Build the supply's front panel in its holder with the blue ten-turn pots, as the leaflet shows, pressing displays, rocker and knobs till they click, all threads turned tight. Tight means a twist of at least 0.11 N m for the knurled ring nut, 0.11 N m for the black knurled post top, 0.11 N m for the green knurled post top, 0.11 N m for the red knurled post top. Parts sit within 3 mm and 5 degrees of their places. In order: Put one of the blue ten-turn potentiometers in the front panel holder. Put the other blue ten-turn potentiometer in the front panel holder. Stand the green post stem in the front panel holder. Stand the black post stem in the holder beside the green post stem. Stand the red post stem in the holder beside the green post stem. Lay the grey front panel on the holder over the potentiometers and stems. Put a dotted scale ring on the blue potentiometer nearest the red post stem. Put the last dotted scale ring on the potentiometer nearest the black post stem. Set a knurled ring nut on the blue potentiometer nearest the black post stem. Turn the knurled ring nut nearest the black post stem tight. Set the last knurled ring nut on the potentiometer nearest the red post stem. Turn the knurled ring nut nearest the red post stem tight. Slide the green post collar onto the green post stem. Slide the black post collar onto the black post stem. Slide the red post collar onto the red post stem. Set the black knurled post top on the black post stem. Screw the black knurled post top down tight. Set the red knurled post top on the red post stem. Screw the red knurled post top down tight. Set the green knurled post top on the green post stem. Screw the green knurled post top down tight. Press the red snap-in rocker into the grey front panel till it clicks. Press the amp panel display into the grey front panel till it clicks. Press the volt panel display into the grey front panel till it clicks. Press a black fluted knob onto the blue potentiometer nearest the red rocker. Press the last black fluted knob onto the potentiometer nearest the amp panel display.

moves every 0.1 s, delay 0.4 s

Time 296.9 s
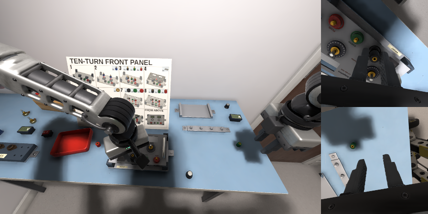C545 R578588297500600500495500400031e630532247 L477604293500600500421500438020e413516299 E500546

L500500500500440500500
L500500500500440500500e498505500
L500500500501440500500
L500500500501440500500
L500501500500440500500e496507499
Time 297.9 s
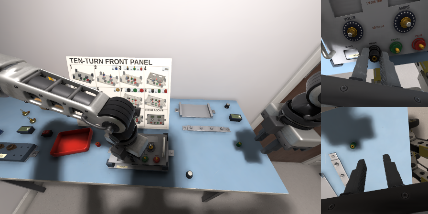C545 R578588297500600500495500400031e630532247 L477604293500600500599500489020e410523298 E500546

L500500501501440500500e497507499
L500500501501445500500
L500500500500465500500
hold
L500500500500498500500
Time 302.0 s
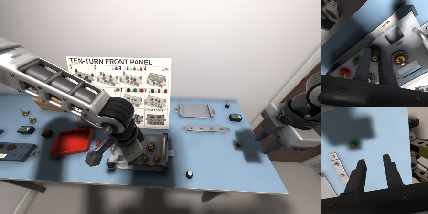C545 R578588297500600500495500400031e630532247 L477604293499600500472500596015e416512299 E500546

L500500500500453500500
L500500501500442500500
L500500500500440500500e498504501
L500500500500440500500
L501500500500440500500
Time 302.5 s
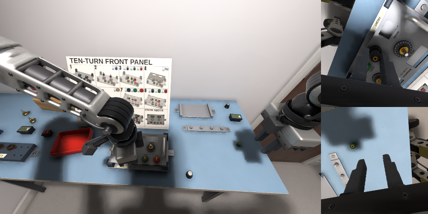C545 R578588297500600500495500400031e630532247 L477604293500600500448500585020e415512299 E500546

L500501500500440499500e497505499
L500500500500440499500
L500500500500440500500
L500500500500440500500
L500500500500440500500e497504500
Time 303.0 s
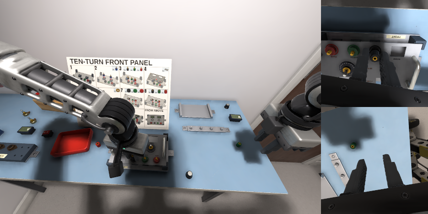C545 R578588297500600500495500400031e630532247 L477604293500600500401500490020e414515299 E500546

L500500499500440500500
L500500500500440500500
L500500500500440499500e498504499
L500500500500440499500
L500500500500440500500
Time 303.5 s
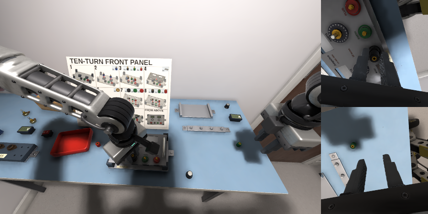C545 R578588297500600500495500400031e630532247 L477604293500600500456500410020e412518299 E500546

L500500500500440500500
L500500500500440500500e498505499
L499500500500440500500
L500500500500440500500
L500500500500440500500
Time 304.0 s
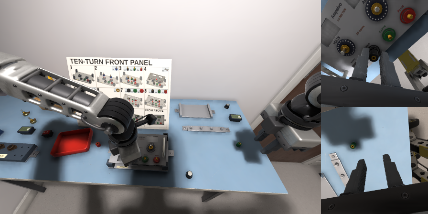C545 R578589297500600500495500400031e630532247 L478604293500600500562500422020e410522298 E500546

L500501500500440500500e498506500
L500500500500440500500
L500500500500440500500e500504500
L500500500500440500500
L500500500500445500500
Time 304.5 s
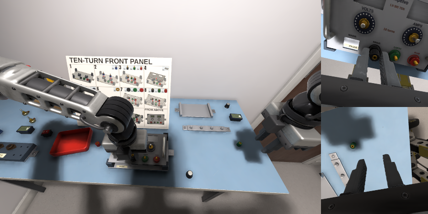C545 R578588297500600500495500400031e630532247 L477604293500600500594500533020e409525298 E500546

L500501500500465500500
hold
L500500500500498500500
hold
L500500500500500500490
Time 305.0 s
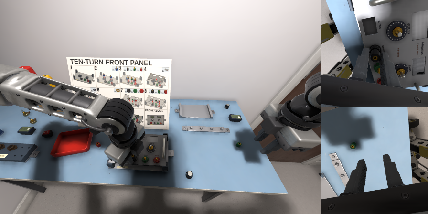C545 R578589297500600500495500400031e630532247 L477605293500600500536500593020e408529297 E500546

hold
hold
hold
L500500500500505500500
L500500500500525500494
L500500500500547500500e502491501
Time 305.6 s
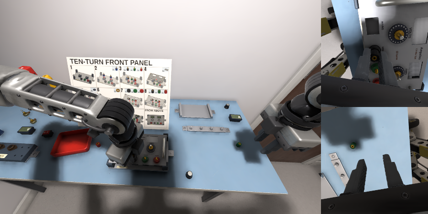C545 R578589297500600500495500400031e630532247 L477605293500600500535500594015e408529297 E500546

L500500500500558500500
L500500500500560500500
L500500500500560500500e503492501
L501500500500560500500
L501500499500560500500
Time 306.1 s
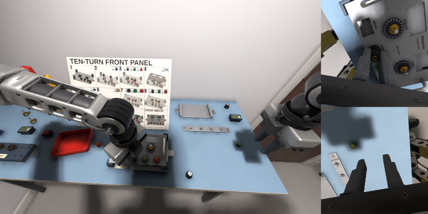C545 R578588297500600500495500400031e630532247 L477604293500600500581500558015e409526298 E500546

L500500499500560500500e502494500
L500500499500560500500
L500499500499560500500e502492500
L500499500499560500500
L501500499500560500500
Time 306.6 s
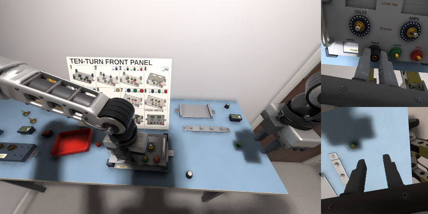C545 R578588297500600500495500400031e630532247 L477604293500600500588500452015e410522298 E500546

L501500499500560500500e503493501
L500499499499560500500
L500499500499560500500
L500499499500560500500e503493500
L500499499500560500500
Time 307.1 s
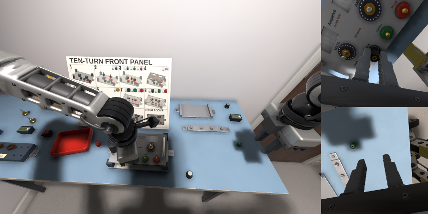C545 R578588297500600500495500400031e630532247 L477604293500600501495501400015e412519299 E500546

L501499499500560500500
L501499500499560500500e504492500
L500499500499560500500
L500499500500560500500
L500499499501560500500
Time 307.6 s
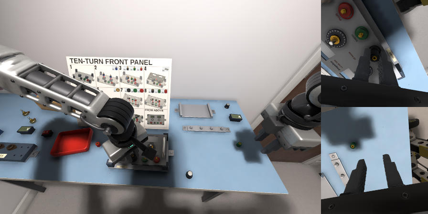C545 R578588297500600500495500400031e630532247 L477604293500600501408500461015e413516299 E500546

L501499500500560500500e505493501
L501499500500560500500
L501499500500560500500
L500500499500556500510
L500500499500535500505
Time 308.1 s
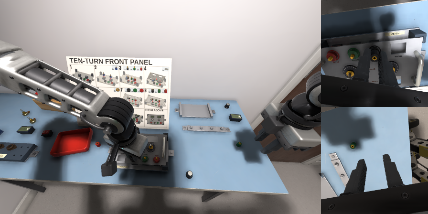C545 R578588297500600500495500400031e630532247 L477604293500600500418500558015e415513299 E500546

L500499500500509500500
L500500501500477500500e500499499
L500500501500452500500
L500500500500442500500
L500500499500440500500e498504501
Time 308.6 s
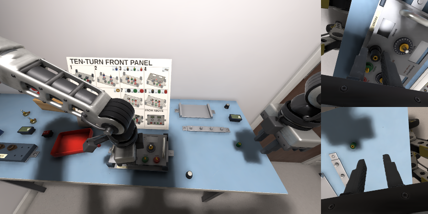C545 R578589297500600500495500400031e630532247 L477605293500600500490500600020e416513299 E500546

L500500499500440500500
L500500500500440500500
L500500501500440499500e496504499
L500500500500440499500
L500500500500440500500
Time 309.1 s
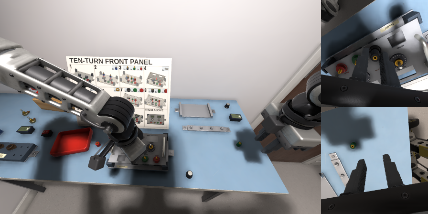C545 R578588297500600500495500400031e630532247 L478604293500600500410500544020e415514299 E500546

L500501500500440500500e498505500
L500500500500440500500
L500500500500440500500
L500500500500440500500e497505500
L500500500500440500500
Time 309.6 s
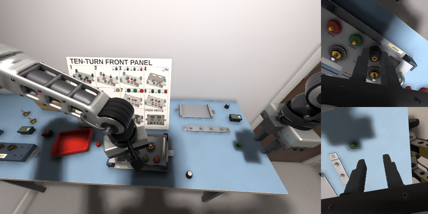C545 R578588297500600500495500400031e630532247 L477604293500600500421500438020e413517299 E500546

L500500500500440500500
L500500500500440500500e496506499
L500500500500440500500
L500500500500440500500e498504500
L500500500500440500500
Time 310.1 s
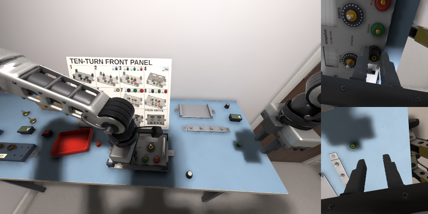C545 R578588297500600500495500400031e630532247 L478604293500600500511500401020e411520299 E500546

L500500500500441500500
L500501500500441500500e497507499
L500500500500440500500
L500499500500440500500e498505499
L500500500500440500500
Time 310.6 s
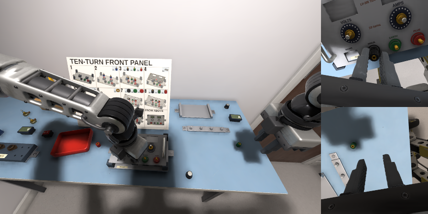C545 R578589297500600500495500400031e630532247 L477605293500600500594500467020e410524298 E500546

L500501500500440500500
L500500500500444500500e498506499
L500500499500465500500
L500500500500487500500
hold
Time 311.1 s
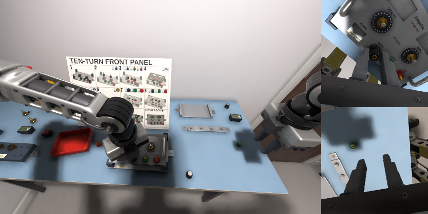C545 R578588297500600500495500400031e630532247 L477604293501600500563500578020e408528298 E500546

hold
L500500500500501500490
hold
hold
hold
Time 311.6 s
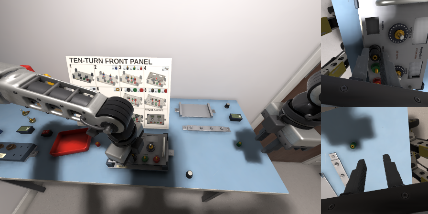C545 R578588297500600500495500400031e630532247 L477604293501600500535500594020e408528297 E500546

L500500500500504500494
L500500500500525500504
L500500500500547500500e502493501
L500500500500557500500
L500500500500560500500
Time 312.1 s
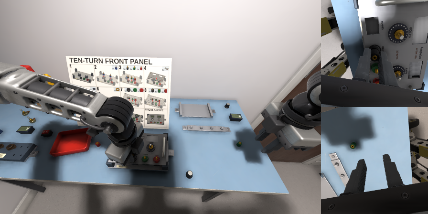C545 R578588297500600500495500400031e630532247 L477604293501600500538500593014e408527297 E500546

L500500500501560500500e504492501
L500500500501560500500
L500500500500560500500
L501500500500560500500e503493501
L501500500500560500500
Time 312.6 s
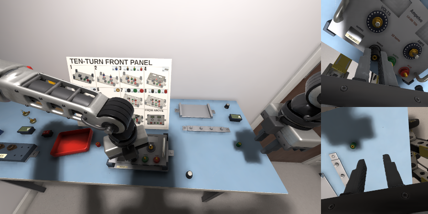C545 R578588297500600500495500400031e630532247 L477604293500600500600500506014e409524298 E500546

L501500500500560500500
L500500500500560500500e502494500
L500500500500560499500
L500500500500560500500e503492500
L500500500500560500500
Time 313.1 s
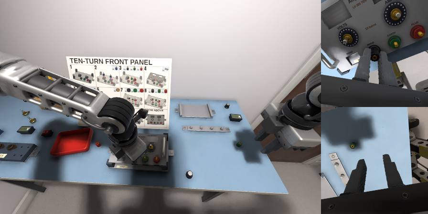C545 R578588297500600500495500400031e630532247 L477604293500600500558500419014e411521299 E500546

L501500499500560500500
L501500499500560500500e504494501
L500500500500560500500
L500500500500560500500
L500500500500560500500e504494500
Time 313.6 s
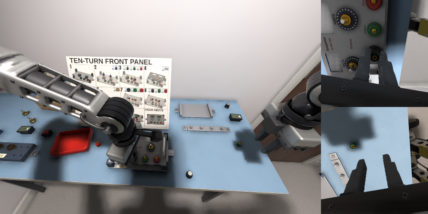C545 R578588297500600500495500400031e630532247 L477604293500600500442500418014e412518298 E500546

L501500500500560500500
L501500500500560500500
L501500500500560500500
L501500499500560500500e504494500
L500500499500560500500
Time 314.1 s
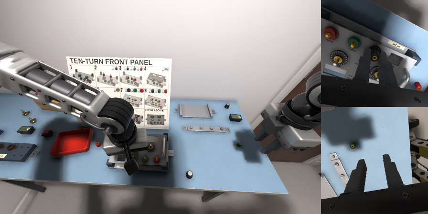C545 R578588297500600500495500400031e630532247 L477605293500600500400500505014e414515299 E500546

L500500499500560500500
L500500500500556500510e503495500
L500500500500536500506
L500500500500509500500
L500500500500477500500
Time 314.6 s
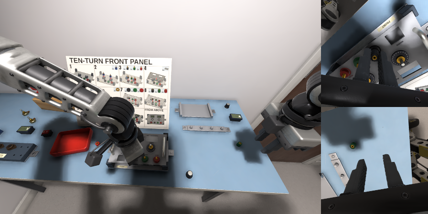C545 R578588297500600500495500400031e630532247 L477604293500600500472500596019e415512299 E500546

L500500500500452500500e499503501
L500500500500442500500
L500500501500440500500
L500500500500440500500e498504500
L500500500500440500500
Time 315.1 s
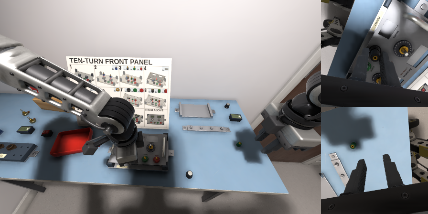C545 R578588297500600500495500400031e630532247 L477605293500600500448500585020e416512299 E500546

L500500500500440500500
L500500500500440500500e497504499
L500500500501440500500
L500500500501440500500
L500500500500440500500
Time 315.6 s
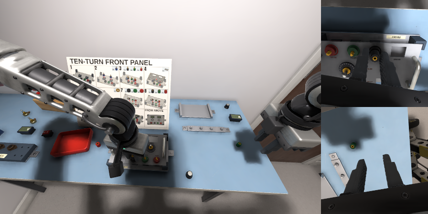C545 R578589297500600500495500400031e630532247 L477605293499600500400499501020e414515299 E500546

L500501500500440500500e498504501
L500501500500440500500
L500500500501440500500
L499500500501440500500e497504499
L500500500501440500500
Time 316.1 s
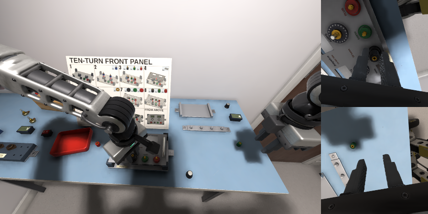C545 R578588297500600500495500400031e630532247 L477605293499600500456499410020e413518299 E500546

L500500500500440500500
L500500500500440500500
L500500500501440500500e497504500
L500500500501440500500
L500500500500440500500
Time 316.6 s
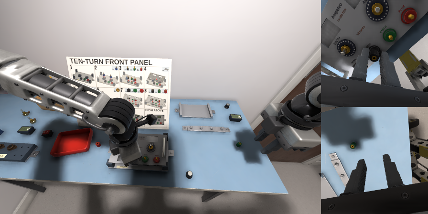C545 R578588297500600500495500400031e630532247 L477605293499600499570500429020e411521299 E500546

L500500500500440500500e497506499
L500500500501440500500
L501500500501441500500
L500500500500440500500e497507499
L499500500500444500500
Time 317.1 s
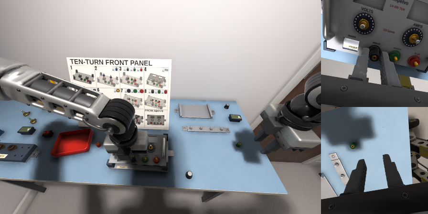C545 R578589297500600500495500400031e630532247 L477605293500600499598501522020e410525298 E500546

L500500500500465500500
hold
L500500500500498500500
hold
hold
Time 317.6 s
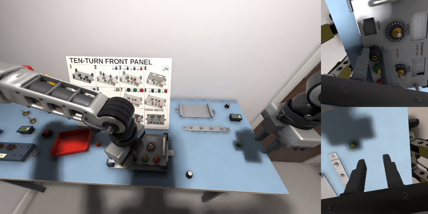C545 R578588297500600500495500400031e630532247 L477604293500600500536500593020e409528298 E500546

L500500500500500500486
hold
hold
hold
L500500500500504500500
L500500500500524500500e503494501
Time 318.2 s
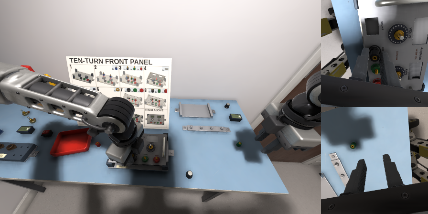C545 R578588297500600500495500400031e630532247 L477604293500600500535500594014e408528298 E500546

L500500500500544500500
L500500500500553500500
L500500500500555500500e503493501
L500500500500556500500
L500500500500556500500
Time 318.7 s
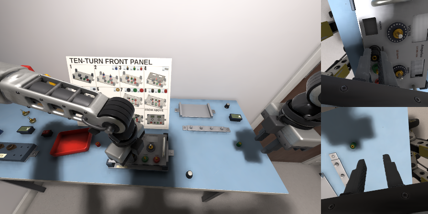C545 R578588297500600500495500400031e630532247 L477605293500600500565500576014e409526298 E500546

L500500500499556500500e504492501
L500500499499556500500
L500500499500555500500
L500500499500556500500
L500500500499556500500e502494500
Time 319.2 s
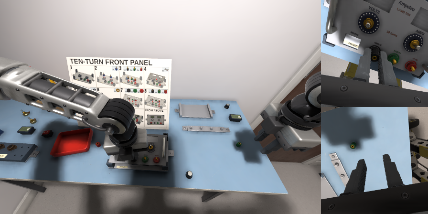C545 R578589297500600500495500400031e630532247 L477605293500600500600500493014e411523298 E500546

L500500500499555500500
L500500500500555500500
L500500499500556500500e505492501
L500501499500557500500
L500501499499554500500
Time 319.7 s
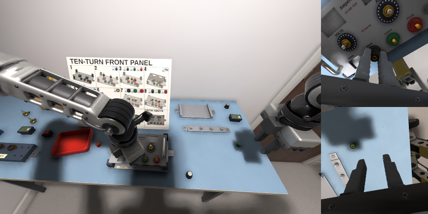C545 R578588297500600500495500400031e630532247 L477604293500600500535500406014e412520299 E500546

L500501499499541500500
L500500500500483500500
hold
hold
hold
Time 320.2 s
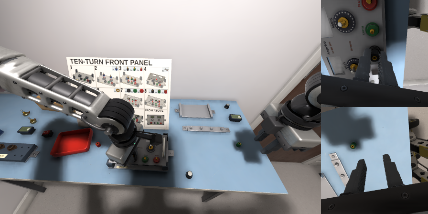C545 R578589297500600500495500400031e630532247 L477605293500600500450500414014e413518299 E500546

hold
L499500500500521500500e503494500
L499500500500542500500
L500500500501551500500
L500500500500553500500
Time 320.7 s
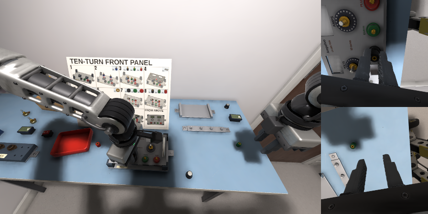C545 R578589297500600500495500400031e630532247 L477605293500600500469500405014e412519299 E500546

L500500500500553501500e505493501
L500500500500552501500
L500500500500552500500
L500500500500552500500e503495500
L500500500500552500500
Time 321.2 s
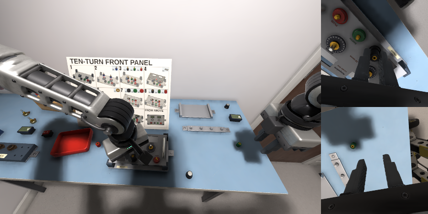C545 R578589297500600500495500400031e630532247 L477605293500600501404500472014e414516299 E500546

L500500499500552501500
L500500500500552501500
L500500500500549500500e504494500
L500500500500531500500
hold
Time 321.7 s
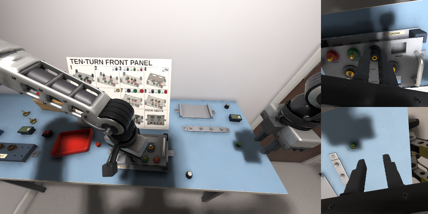C545 R578589297500600500495500400031e630532247 L477605293500600500422500563015e415513299 E500546

L500500500500502500500
hold
hold
L500500500500501500510
L500500500500500500506
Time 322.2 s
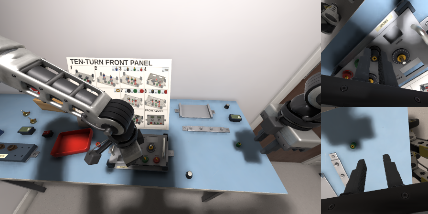C545 R578589297500600500495500400031e630532247 L477605293500600500450500587015e416512299 E500546

L500500500500500500500
hold
hold
hold
L500488500500495500500
L497477501500489500500
